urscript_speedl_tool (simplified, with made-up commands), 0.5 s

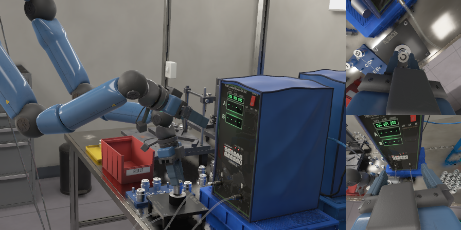R 68 309 1214, 73 49 49, 56 0 -83, 94. L 39 580 1407, 27 95 -13, -45 0 -89, 29. Base. Camera 707, 1 24 97, 100 -4 0

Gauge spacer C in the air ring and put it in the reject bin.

right: speedl(in_tool([0.000, 0.000, 0.000, 0.00, 0.00, 0.00]), a=5)
right: rq_move(0)
left: speedl(in_tool([-0.007, 0.000, 0.021, 0.00, 0.00, 0.00]), a=5)
left: rq_move(254)
set_base([0.000, 0.000, 0.000])
